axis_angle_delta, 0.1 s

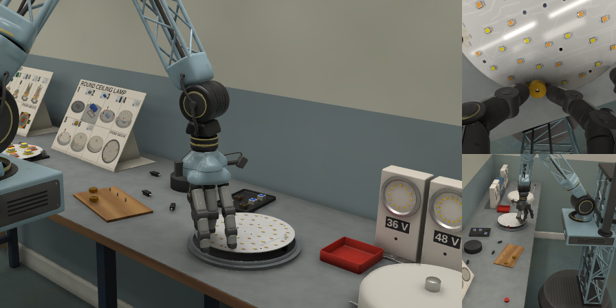R 457 -226 64, 0 0 -100, -51 -86 0, 20, tips 0 -24 176, 30 95 176, 0 19 177, -30 95 176. Camera -480 -1001 570, 77 58 -27, 61 -80 2

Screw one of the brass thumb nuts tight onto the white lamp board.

position: 0.1 0.0 0.1; rotation: 0.00 0.00 1.00 25.6; gripper: 2.7; thumb: 0.0 -0.3 0.0; index: 0.0 0.8 -0.4; middle: 0.0 0.4 0.0; ring: 0.0 0.8 -0.4
